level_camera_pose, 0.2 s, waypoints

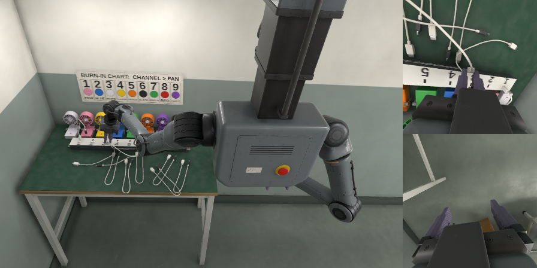R 467 1107 957, 0 100 0, 100 0 6, 94. L -444 1035 1173, -21 97 -8, -97 -22 -12, 15. Base. Camera 1133, 4 63 77, 100 -7 0
R617777489500600500600500506094 L389759543479597492403478488015 B500500500

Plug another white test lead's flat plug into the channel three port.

L388758545476597490403476502000
